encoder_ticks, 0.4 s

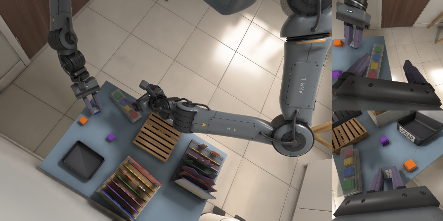R joints 26 39 -71 82 -23 1 -150, 423 -80 26, 25 70 -67, 94 -34 0, 25. L joints 44 43 -91 107 -35 -6 -148, 290 21 109, -11 -67 -73, -99 17 0, 94. Torso joints 640. Base. Camera 610 190 947, -38 -5 -92, -60 77 21
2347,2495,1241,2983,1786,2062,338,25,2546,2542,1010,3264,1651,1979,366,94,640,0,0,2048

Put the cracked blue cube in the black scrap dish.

2347,2495,1241,2983,1786,2061,338,19,2546,2562,1011,3283,1649,1982,365,94,640,0,0,2048
